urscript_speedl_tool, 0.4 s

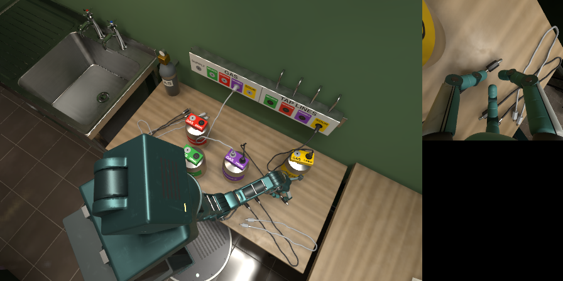R 320 1236 253, 24 91 -33, -43 -21 -88, 25, tips 0 -21 152, 18 11 152, -18 10 152. Base. Camera 1293, -2 91 41, 100 2 0

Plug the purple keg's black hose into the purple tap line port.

speedl(in_tool([0.007, -0.014, 0.065, -0.01, -0.01, 0.03]), a=5)
rq_move(211)
set_thumb([0.000, 0.000, 0.000])
set_index([0.000, 0.000, 0.000])
set_middle([0.000, 0.000, 0.000])
set_base([0.000, 0.000, 0.000])
